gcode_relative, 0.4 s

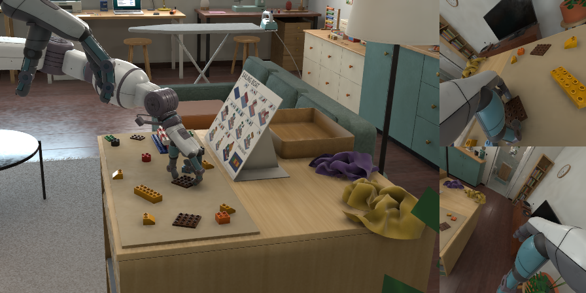R 632 -366 486, -1 0 -100, 100 0 -1, 119, tips 21 -14 152, 30 130 154, 6 130 155. L 786 323 23, 0 1 -100, -81 59 1, 37, tips 22 -18 143, 23 -98 144, 8 -55 93. Base. Camera 909 -1314 736, -1 94 -35, 100 2 2

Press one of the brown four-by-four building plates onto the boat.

T2 G91 G1 X-0.2 Y-0.5 Z-3.2 A0.0 B0.0 C0.0 S37.5
